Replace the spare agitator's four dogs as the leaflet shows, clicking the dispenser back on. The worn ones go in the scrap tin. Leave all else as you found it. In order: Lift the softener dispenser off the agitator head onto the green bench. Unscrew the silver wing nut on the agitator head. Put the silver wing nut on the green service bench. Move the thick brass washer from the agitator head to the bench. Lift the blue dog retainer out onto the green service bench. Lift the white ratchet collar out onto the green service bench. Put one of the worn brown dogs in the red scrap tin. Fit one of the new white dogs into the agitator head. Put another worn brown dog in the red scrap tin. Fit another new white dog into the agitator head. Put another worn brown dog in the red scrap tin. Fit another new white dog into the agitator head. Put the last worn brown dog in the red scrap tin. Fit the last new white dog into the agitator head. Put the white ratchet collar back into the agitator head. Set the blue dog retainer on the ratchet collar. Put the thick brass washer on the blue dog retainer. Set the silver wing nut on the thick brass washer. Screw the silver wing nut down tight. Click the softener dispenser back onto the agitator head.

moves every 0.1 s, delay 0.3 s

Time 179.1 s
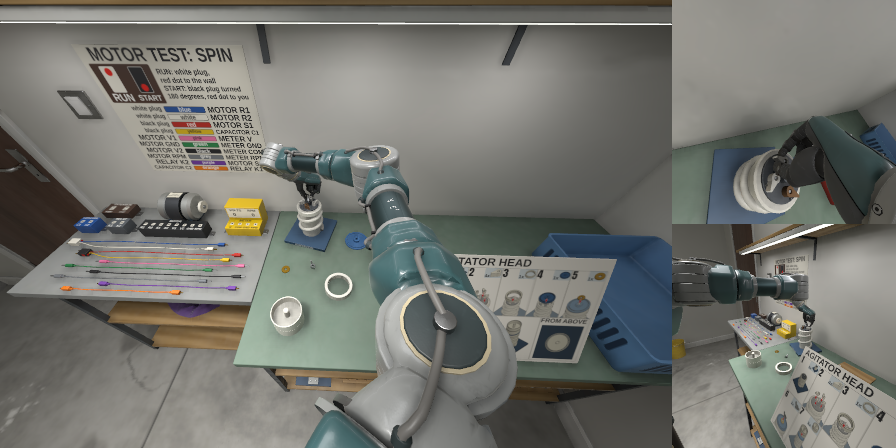C545 R476630415501600500578500562001t515536624i516560625m507544565r490542559l479541553e521564349 E445545

R499499498t500491500r500498503l501498503
R498497497t500490501i500500501m500500505r500500502
R498489497t499490501m500500502r500500502l500500502
R499481496500501500500t498490502m500500502
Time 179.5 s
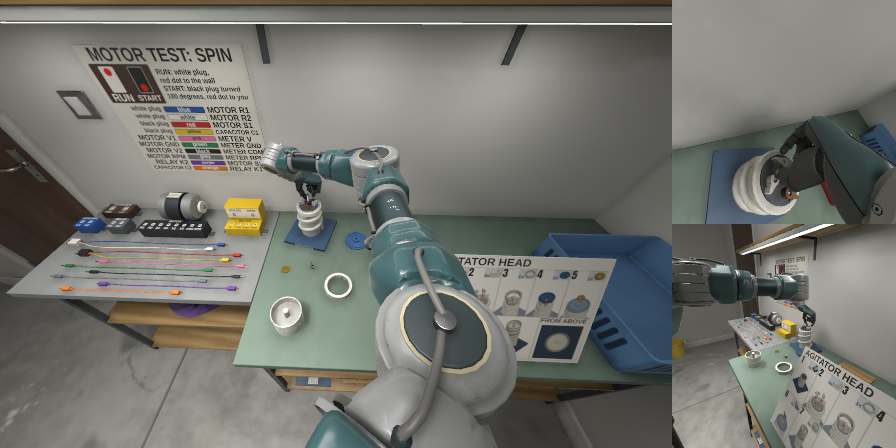C545 R476630416501600500578499562006t516533623i515565625m506544570r490539562l479539556e521564349 E445545

R499473493500506500500t498490502r500500502l500500502
R499471490500512500500t499500501r500501501e491489501
R498478484500521501500t500505500r500501501l500500501e486492500
R497486479500529501500e480498499
